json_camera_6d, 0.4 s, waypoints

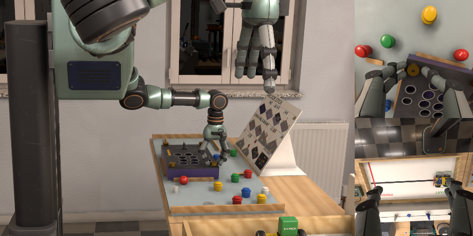R 133 -70 803, -3 97 23, -12 -23 97, 126, tips 0 -75 146, 12 74 147, -12 74 147. L 135 162 1786, -3 97 23, -95 5 -32, 30, tips 0 24 145, 12 -23 146, -12 -23 147. Base. Camera 649, 2 -97 -23
{"right": {"position": [0.133, -0.070, 0.803], "rotation": [-0.993, 0.002, -0.120, -0.118, -0.233, 0.965], "gripper": 0.126, "thumb": [0.000, -0.075, 0.146], "index": [0.012, 0.074, 0.147], "middle": [-0.012, 0.074, 0.147]}, "left": {"position": [0.135, 0.162, 1.786], "rotation": [0.320, 0.229, -0.919, -0.947, 0.050, -0.318], "gripper": 0.030, "thumb": [0.000, 0.024, 0.145], "index": [0.012, -0.023, 0.146], "middle": [-0.012, -0.023, 0.147]}, "base": [0.000, 0.000, 0.000]}

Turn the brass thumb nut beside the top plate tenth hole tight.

{"right": {"position": [0.133, -0.071, 0.804], "rotation": [-0.993, 0.003, -0.120, -0.118, -0.233, 0.965], "gripper": 0.126, "thumb": [0.000, -0.075, 0.146], "index": [0.012, 0.074, 0.147], "middle": [-0.012, 0.074, 0.147]}, "left": {"position": [0.137, 0.163, 1.784], "rotation": [0.959, 0.088, -0.271, -0.284, 0.215, -0.935], "gripper": 0.030, "thumb": [0.000, 0.024, 0.145], "index": [0.012, -0.023, 0.146], "middle": [-0.012, -0.022, 0.147]}, "base": [0.000, 0.000, 0.000]}
